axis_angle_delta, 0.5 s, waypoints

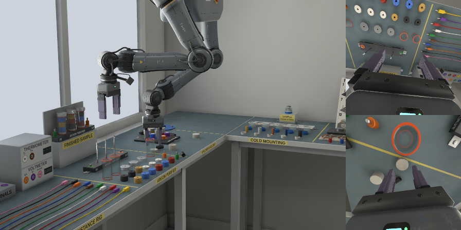R 201 -27 44, 0 -1 -100, 87 50 0, 47. L 200 350 247, 0 0 -100, 0 100 0, 94. Base. Camera -930 2206 662, 41 -89 -19, -91 -42 -1

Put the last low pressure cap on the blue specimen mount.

right position: -0.6 1.0 -0.6; rotation: 1.00 0.00 0.03 0.1
left position: 0.0 0.0 0.0; rotation: -0.84 -0.49 0.24 0.1
base: 0.0 0.0 0.0
